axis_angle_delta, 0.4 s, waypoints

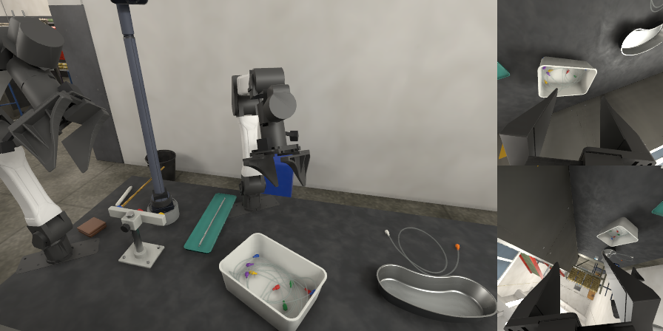R 279 -145 375, 65 39 -65, -76 38 -53, 75. L 298 300 244, 46 -4 -89, 77 51 38, 75. Camera 777 -7 602, -81 33 -49, 38 92 0

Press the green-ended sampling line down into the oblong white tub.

done
